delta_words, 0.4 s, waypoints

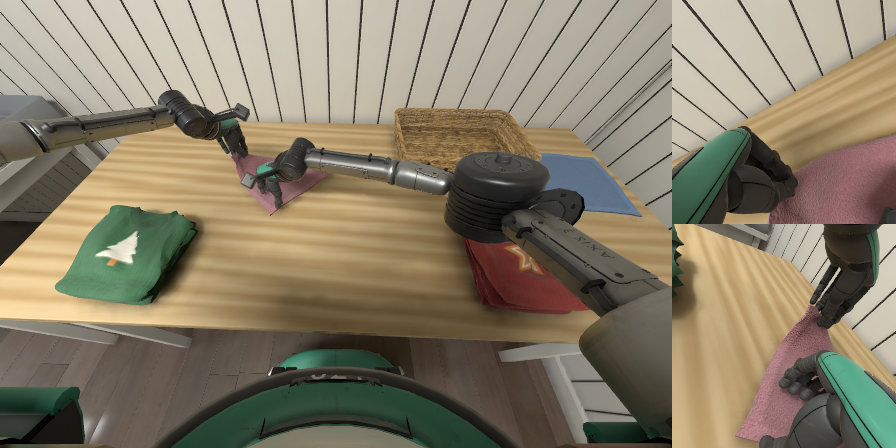R -183 474 427, -15 99 -3, -65 -7 76, 57, tips 16 11 125, 21 82 126, 4 83 125, -13 83 122, -28 86 109. L -269 412 541, 9 99 9, 10 8 -99, 0, tips 13 -44 124, 21 -49 125, 1 -53 127, -13 -47 122, -27 -49 110. Base. Head 0 49. Camera 501, 0 82 57, 100 0 0

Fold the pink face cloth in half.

R left 16 up 2 away 4 tipaway 0 open 1t498499500i500500500r500500500l500500500 L near 1t507464481i499518491m504515492r500499500l500500500 B500500500 E500500
